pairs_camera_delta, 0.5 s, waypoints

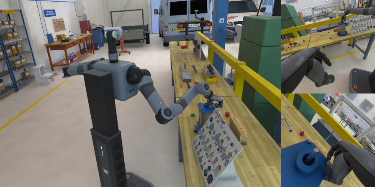R 541 112 1493, 14 91 38, 98 -19 10, 6, tips 18 29 107, 25 59 107, 6 44 72, -13 40 64. L -276 -90 1979, 7 100 -5, -100 7 1, 15, tips 17 -24 124, 25 -69 125, 6 -44 75, -13 -40 67. Base. Camera 933, -7 -92 -38

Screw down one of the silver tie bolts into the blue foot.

R: position x=+4 y=-1 z=+4 rotation rx=-3.6 ry=-48.7 rz=-20.0 grip=-3 thumb thumb_x=+0 thumb_y=+3 thumb_z=+1 index index_x=+0 index_y=-1 index_z=+2 middle middle_x=+0 middle_y=+0 middle_z=+3 ring ring_x=+0 ring_y=+0 ring_z=+3 | L: position x=+0 y=+0 z=-1 rotation rx=+0.1 ry=+0.0 rz=+0.0 grip=+1 thumb thumb_x=+0 thumb_y=+0 thumb_z=+0 index index_x=+0 index_y=+0 index_z=+0 middle middle_x=+0 middle_y=+0 middle_z=+0 ring ring_x=+0 ring_y=+0 ring_z=+0 | base forward=+0 left=+0 turn_left=-0.1
